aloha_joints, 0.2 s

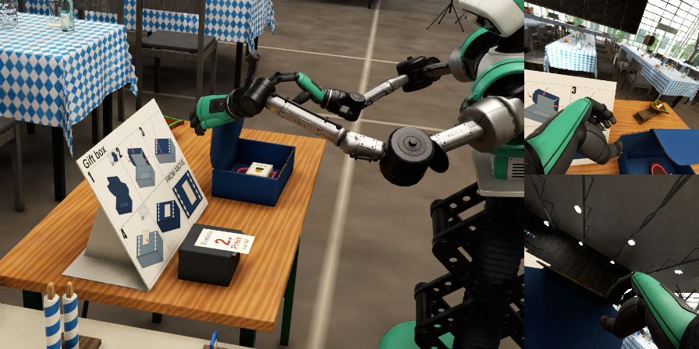R joints 66 44 -81 110 -42 -61 108, 624 -76 231, 90 16 -41, 42 -3 91, 34, tips 15 23 125, 21 71 125, 4 73 126, -13 71 122, -27 73 109. L joints 73 41 -45 65 88 -53 32, 713 216 249, 10 -76 -64, -99 -15 1, 31, tips 15 -24 124, 21 -71 126, 4 -70 125, -12 -71 122, -27 -73 109. Torso joints 233. Base. Camera 337 1753 811, 15 -90 -40, -98 -19 8
[1.272, 0.721, -0.785, 1.128, 1.536, -0.923, 0.562, 0.33, 0.015, -0.024, 0.124, 0.021, -0.071, 0.126, 0.004, -0.070, 0.125, -0.012, -0.071, 0.122, -0.027, -0.073, 0.109, 1.155, 0.773, -1.407, 1.927, -0.740, -1.059, 1.883, 0.35, 0.015, 0.023, 0.125, 0.021, 0.071, 0.125, 0.004, 0.073, 0.126, -0.013, 0.071, 0.122, -0.027, 0.073, 0.109, 0.233, 0.000, 0.000, 0.000]

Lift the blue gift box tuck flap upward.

[1.271, 0.719, -0.785, 1.123, 1.536, -0.922, 0.559, 0.33, 0.015, -0.024, 0.124, 0.021, -0.070, 0.125, 0.004, -0.070, 0.125, -0.012, -0.072, 0.122, -0.027, -0.073, 0.109, 1.211, 0.894, -1.339, 1.936, -0.421, -0.861, 1.916, 0.33, 0.015, 0.023, 0.125, 0.021, 0.070, 0.125, 0.004, 0.068, 0.125, -0.013, 0.071, 0.122, -0.027, 0.073, 0.109, 0.234, 0.000, 0.000, 0.000]
